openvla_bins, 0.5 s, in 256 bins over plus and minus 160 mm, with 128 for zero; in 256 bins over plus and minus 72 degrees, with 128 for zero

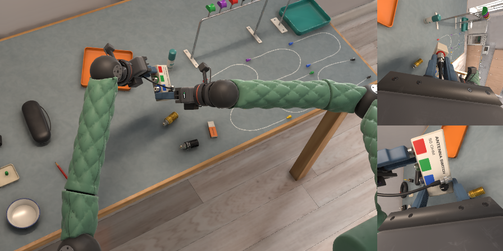R -74 -94 1810, -85 -1 52, 52 -7 85, 55. L -119 -164 1771, 52 -7 85, 77 -38 -51, 17. Camera 2396, 16 -55 -82

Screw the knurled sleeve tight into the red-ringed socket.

128 128 128 128 128 128 104 128 128 128 91 132 68 75
